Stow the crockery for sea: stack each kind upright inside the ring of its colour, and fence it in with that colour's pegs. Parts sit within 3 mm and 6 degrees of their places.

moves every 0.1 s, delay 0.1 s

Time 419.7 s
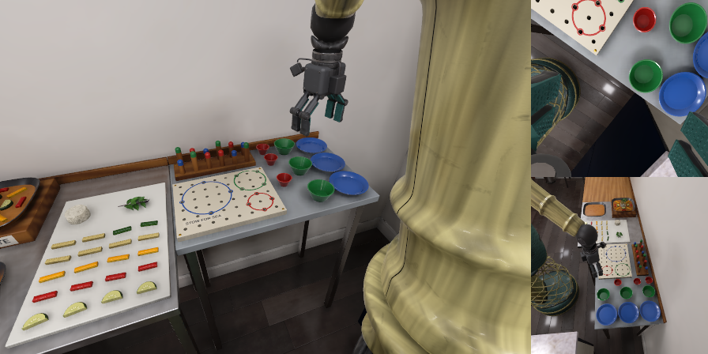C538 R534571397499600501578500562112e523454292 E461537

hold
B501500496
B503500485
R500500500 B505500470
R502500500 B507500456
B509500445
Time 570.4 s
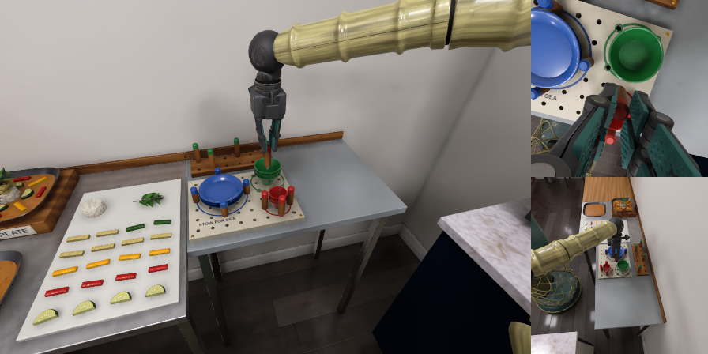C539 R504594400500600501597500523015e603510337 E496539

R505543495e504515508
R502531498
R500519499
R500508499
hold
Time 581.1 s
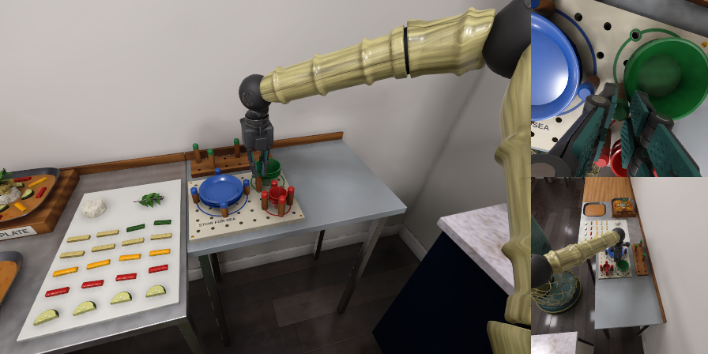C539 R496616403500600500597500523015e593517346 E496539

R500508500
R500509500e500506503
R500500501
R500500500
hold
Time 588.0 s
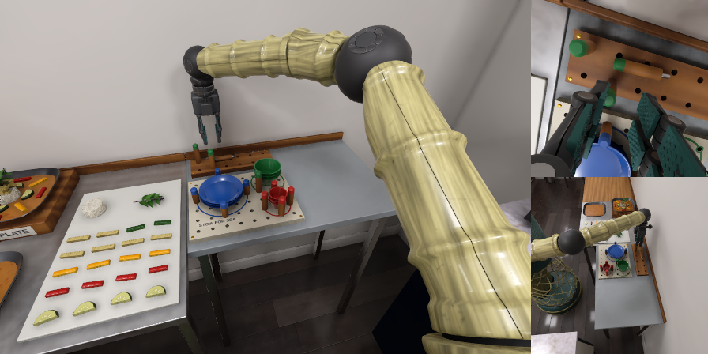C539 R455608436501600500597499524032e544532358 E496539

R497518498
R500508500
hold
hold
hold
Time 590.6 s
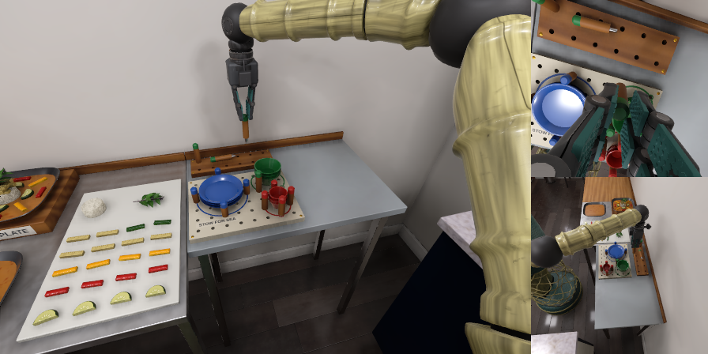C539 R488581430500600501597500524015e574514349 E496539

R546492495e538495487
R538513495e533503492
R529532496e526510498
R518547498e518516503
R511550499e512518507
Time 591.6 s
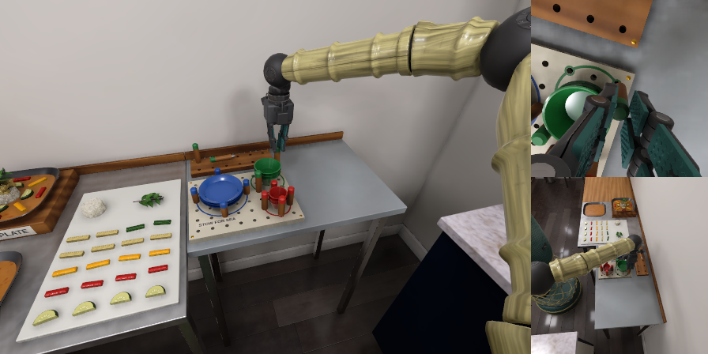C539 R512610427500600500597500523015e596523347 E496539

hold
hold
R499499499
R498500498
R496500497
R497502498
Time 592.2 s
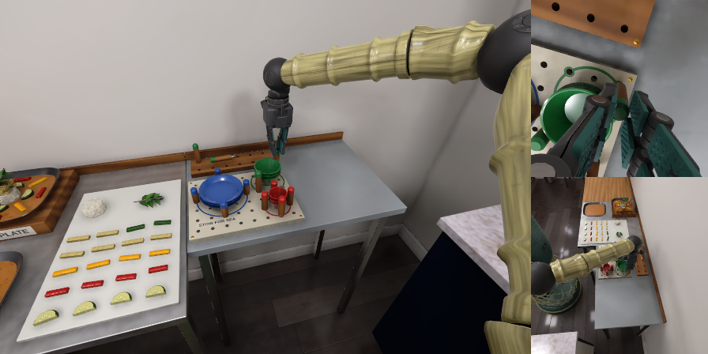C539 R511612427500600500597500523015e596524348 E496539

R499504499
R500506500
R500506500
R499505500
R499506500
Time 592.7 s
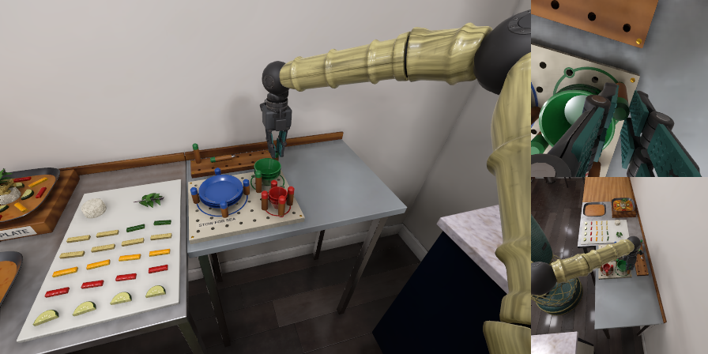C539 R510614427500600500597500523015e596524349 E496539

R500507500
R500508500
R500508500
R500508499
R500508499
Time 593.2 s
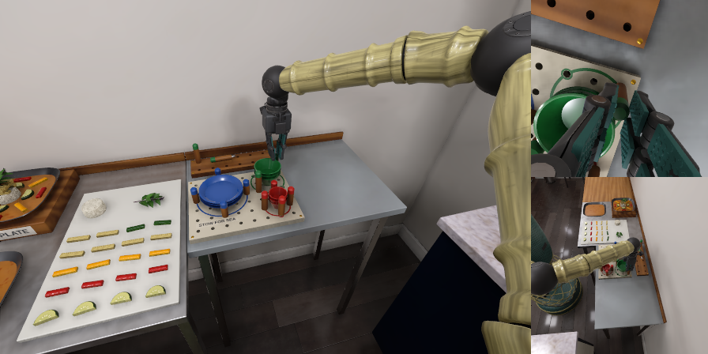C539 R510617427500600500597500523015e595525349 E496539

R500510500
R500501501500500500500
R500501500
hold
hold
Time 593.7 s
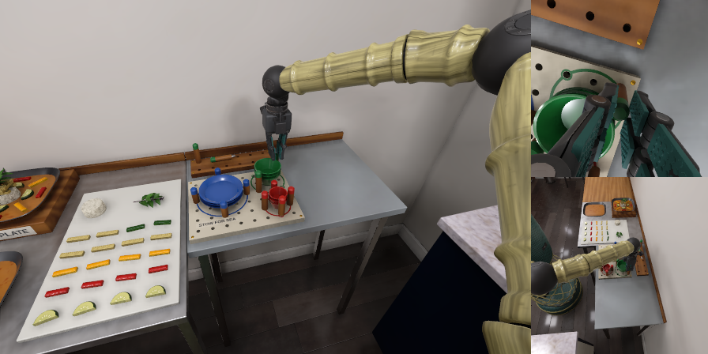C539 R511617427500600501597500523015e595525349 E496539

hold
hold
R499501500499500500511
R499501499
hold
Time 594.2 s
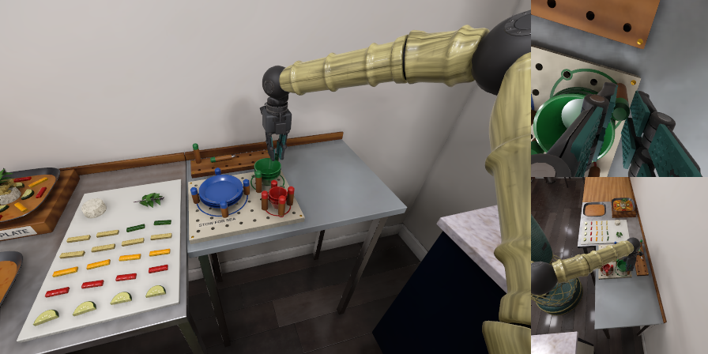C539 R510617427500600500597500523025e595525349 E496539

hold
hold
R500499500
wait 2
R500499500
R499494500
R498487500
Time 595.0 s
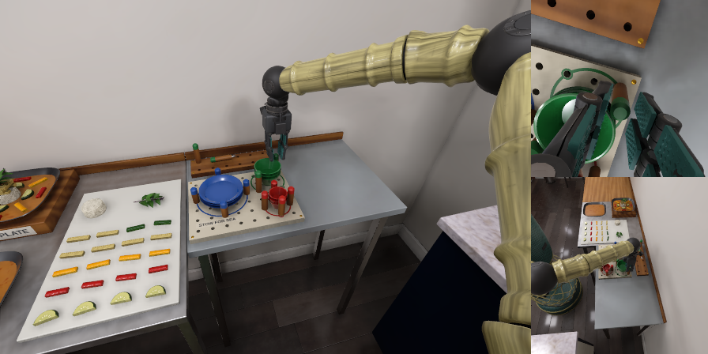C539 R510617426500600500597500523026e595525349 E496539

R489477502
R479471505e484492501
R465476508e472496507
R456486510500500500505e462500511
R451494511e456504512
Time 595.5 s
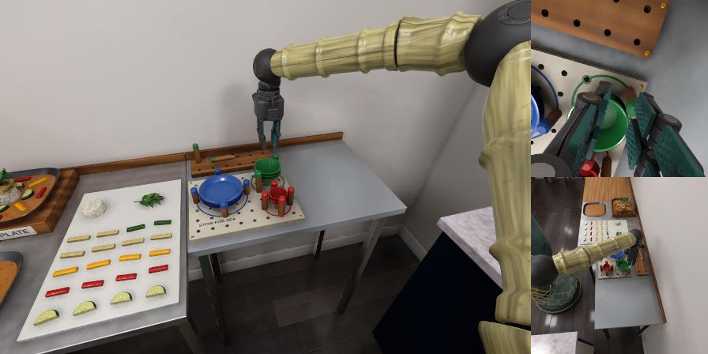C539 R502606429500600500597500523026e588521350 E496539

R450497511e454507512
R450498511e453509511
R450499511e452510510
R450500511e451512509
R450499511e450513507
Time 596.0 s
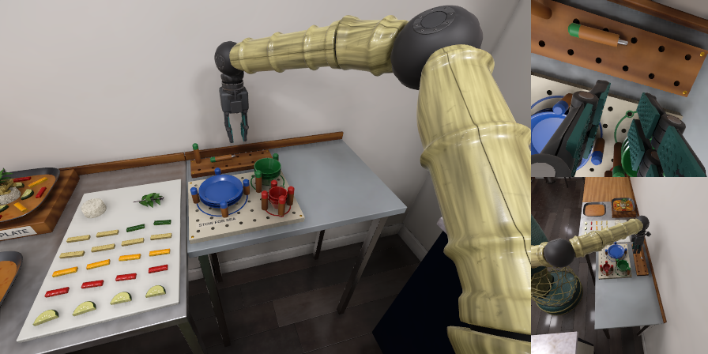C539 R478603434500600500597500523031e563525356 E496539

R450500511e449516505
R451501512e447518503
R452507511e446523503
R454513510e449527501
R466523508
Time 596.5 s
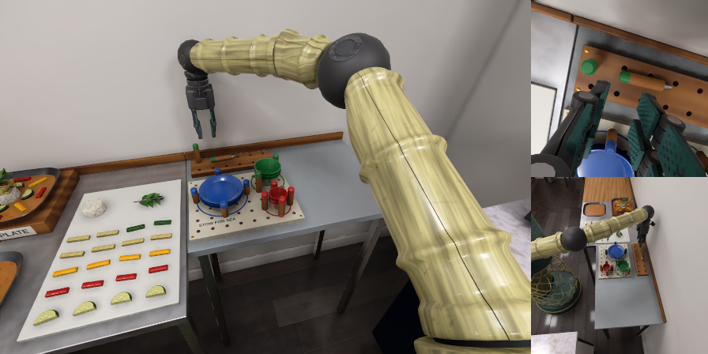C539 R449604441500600499597500523031e534535358 E496539

R479529505
R492525503
R498516501
R501508500
hold
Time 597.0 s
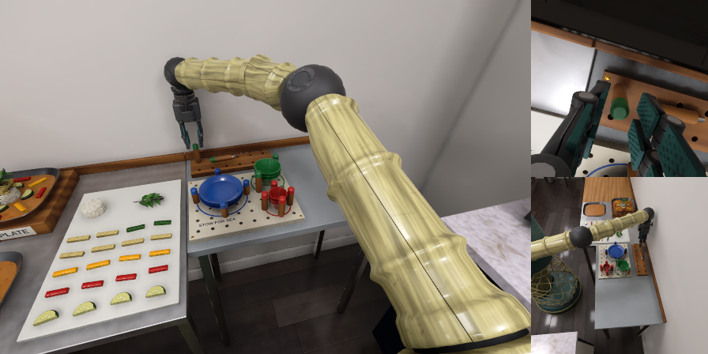C539 R438616444500600500597500523031e522545359 E496539

hold
hold
hold
hold
R501500499500500500468
hold
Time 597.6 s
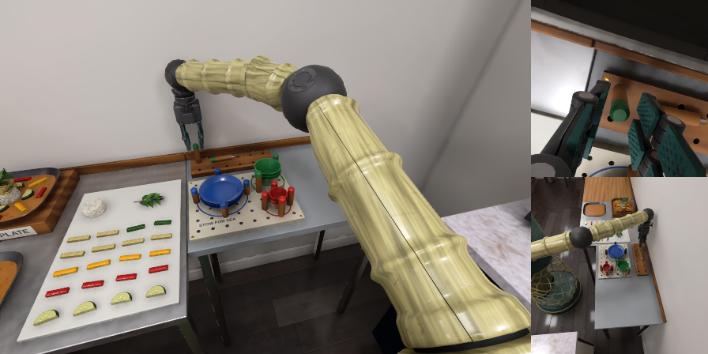C539 R438617444500600500597500523031e523545359 E496539

R500499499
hold
hold
R500500500
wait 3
R500493500
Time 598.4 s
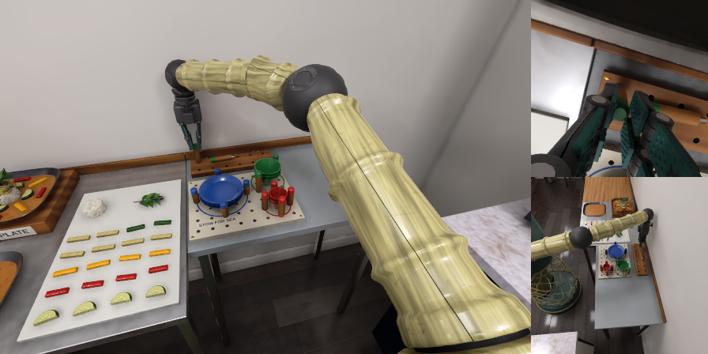C539 R438617443500600500597500523015e523545359 E496539

R500484499
R503470498
R508461497e508481496
R521462492e526475498
R534473487e543470498
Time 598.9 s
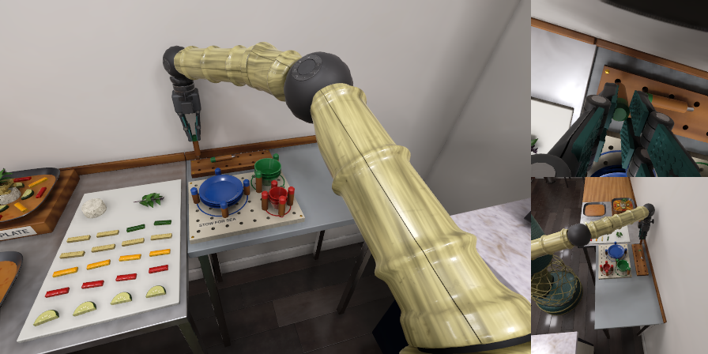C539 R440605443500600501597500523015e525539357 E496539

R544487483e554471499
R549500481e558477498
R550506480e558482497
R550508480e555484494
R550508480e552487493
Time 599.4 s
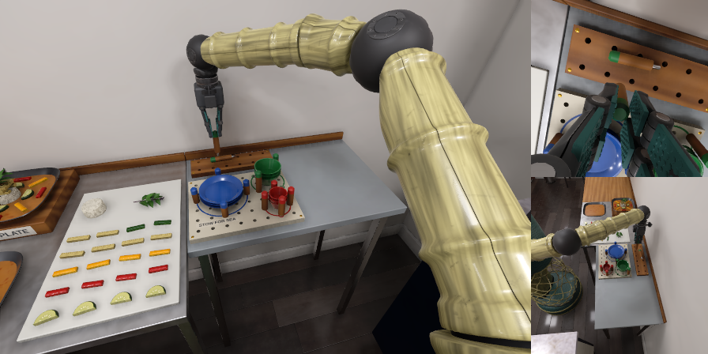C539 R460599435500600501597500523015e553525356 E496539

R549509481e550491492
R544515483e544496493
R537521485e535500495
R522521491e521504498
R509516496
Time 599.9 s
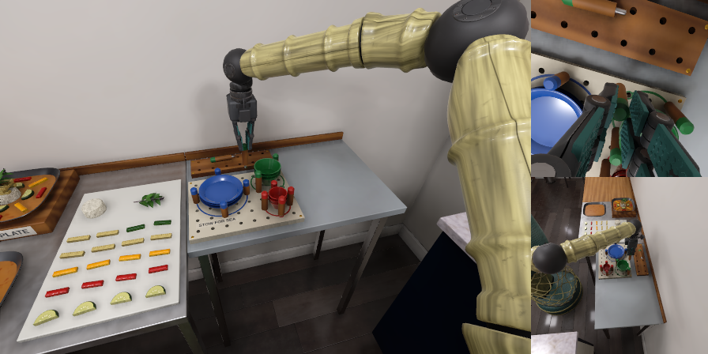C539 R486607424499600501597500523015e578521352 E496539

R502509499
hold
hold
hold
hold
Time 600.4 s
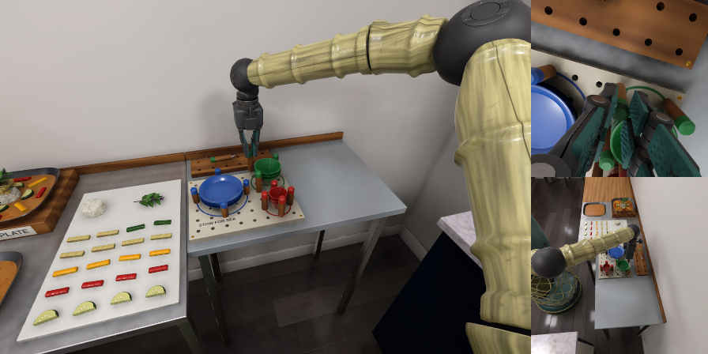C539 R489611423500600500597500523015e580522352 E496539

R501501498
R503501497
R504500498
R504500498
R503501497
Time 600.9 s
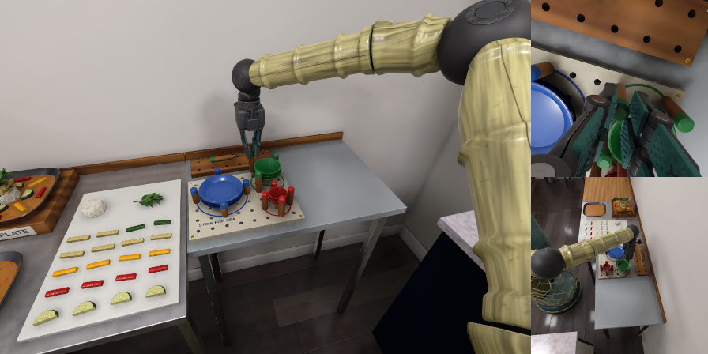C539 R490612423500600500597500523015e581522351 E496539

R503502497
R502503498
R501504499
R500505500
R500506500
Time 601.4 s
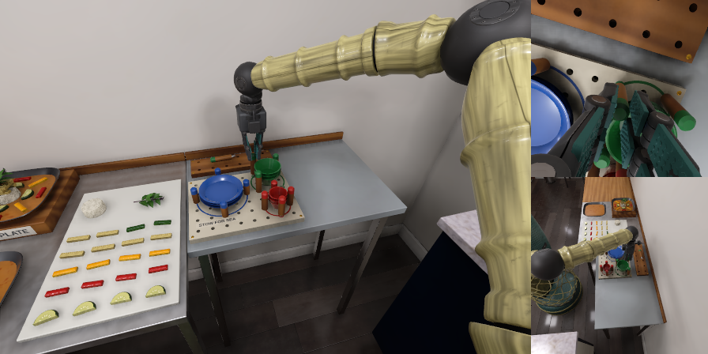C539 R491613422500600500597500523015e582521351 E496539

R499506500
R499506500
R499507500
R500508500
R500508500e501506503
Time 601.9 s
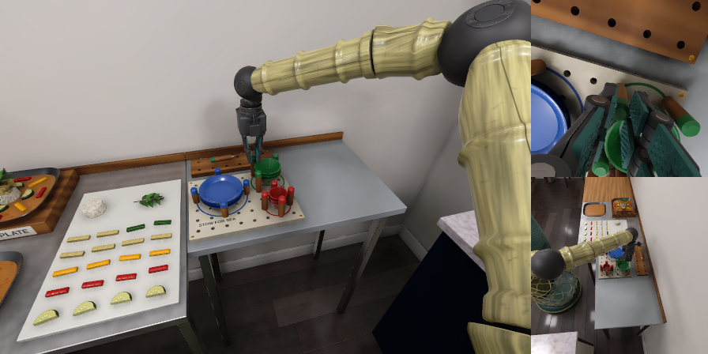C539 R491616422500600500597500523015e582522352 E496539

R500508500e501506503
R499508499e500505503
R499510499
R500501501
R500501500
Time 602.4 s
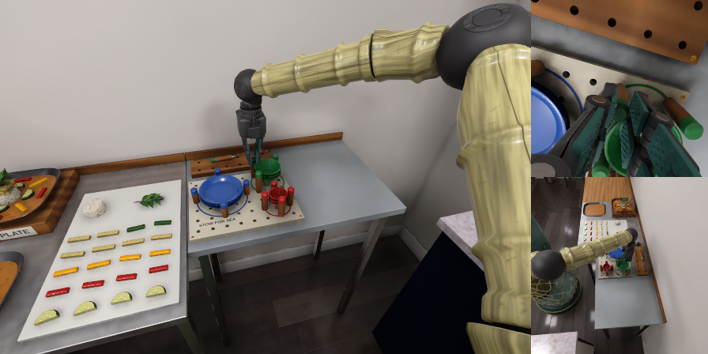C539 R491617422500600501597500523015e582524353 E496539

hold
hold
hold
hold
R500501500500500500511
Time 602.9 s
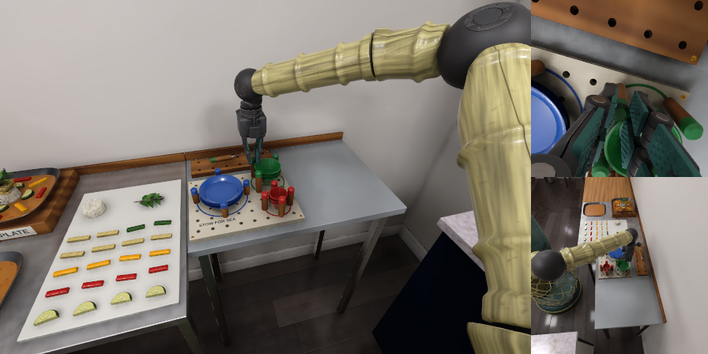C539 R491617422500600500597500523015e582523352 E496539

hold
hold
hold
hold
hold
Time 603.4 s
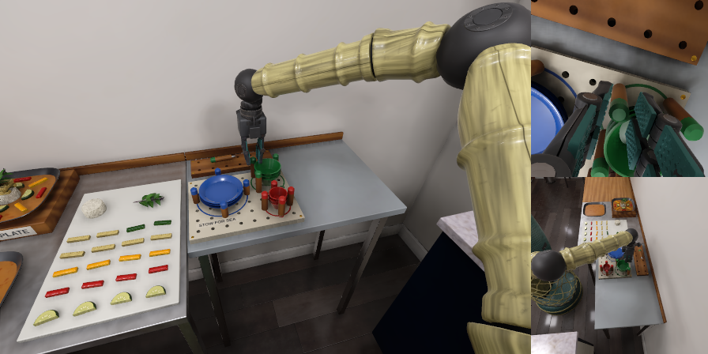C539 R491617422500600500597500523026e582523352 E496539

R499492500
R498485500
R494477503501503499500
R488476507502506498500
R484483509505510497500e479489498
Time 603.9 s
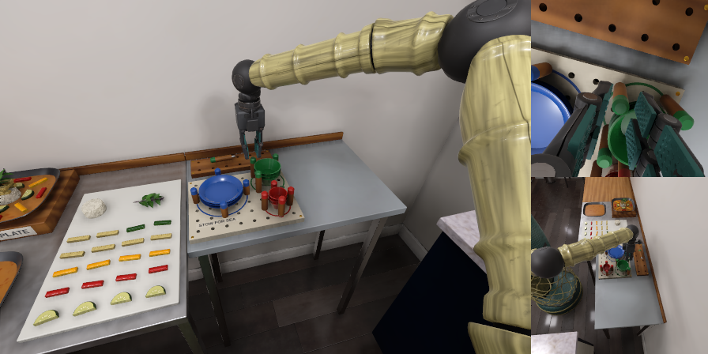C539 R490612423500600501598500522026e581521351 E496539

R485494509507514496507
R486500508507516496500
R486502509508516495500
R485505509508516495500
R485506509508516496500e468494499
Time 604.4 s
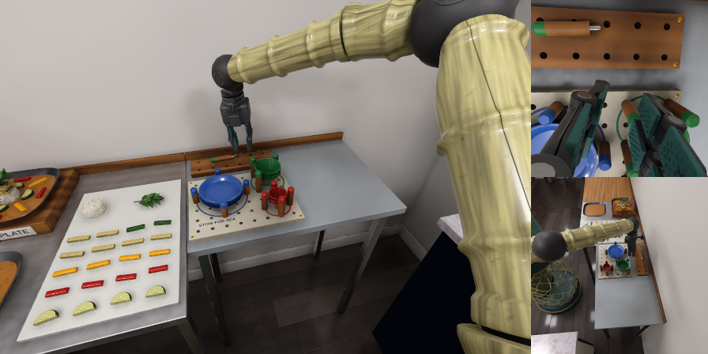C539 R483608427509599511600492496033e567514350 E496539

R486505508508516496500e468496499
R486504508508516496500e466497498
R485505508508516495500e464499498
R485505508508516495500
R486506509508516496500
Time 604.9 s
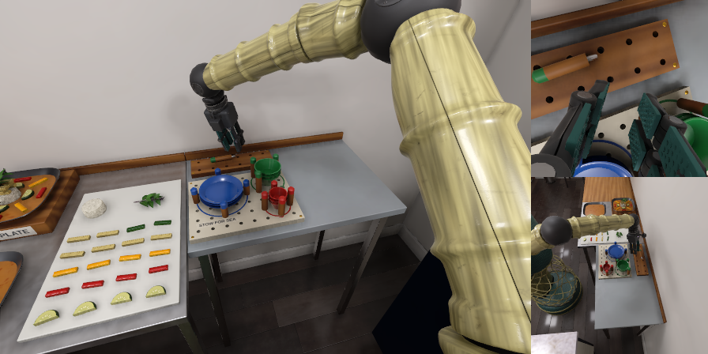C539 R474611433523595521591486462033e549513349 E496539

R486505509508516496500
R486505508508517495500
R486505508508516495500e463511498
R486505508508516496500e466515500
R487506508508516496500
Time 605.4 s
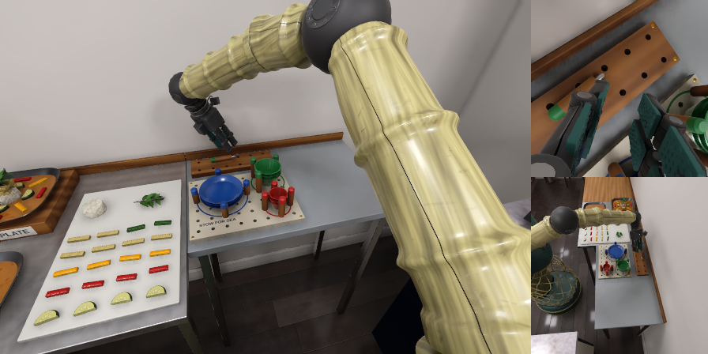C539 R467614437538589524574487434033e528516348 E496539

R486506508508516495500
R485505508508516495500
R485506508508516496500
R487507508508516496500e469530501
R488509507508516495500e474536504
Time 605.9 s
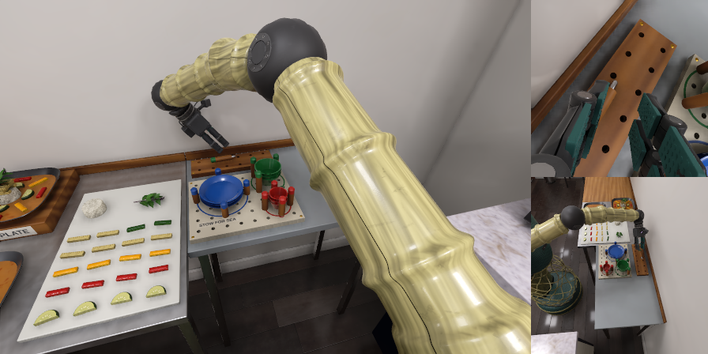C539 R459617442552582522549493413033e509527347 E496539

R488510507508515495500e478540505
R491510505506512496500e482534503
R495510502504508498500
hold
R500502500501501499500
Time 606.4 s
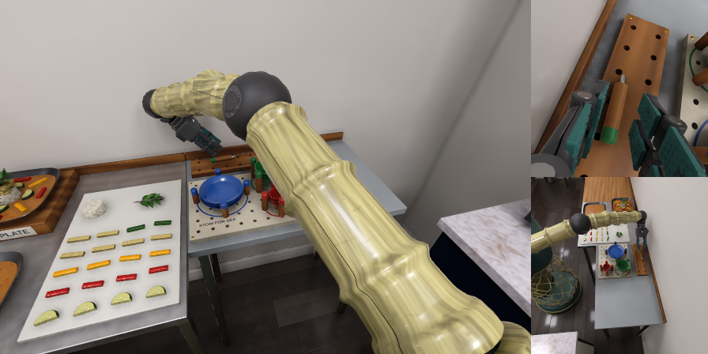C539 R455622444561577518528500404033e498545349 E496539

hold
hold
R500499500
hold
hold
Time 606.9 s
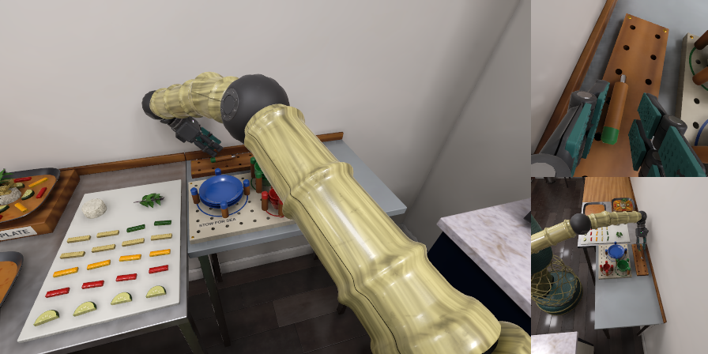C539 R455622445562576518528500404033e497546349 E496539

hold
R501499500
hold
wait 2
R500507499
R500513498
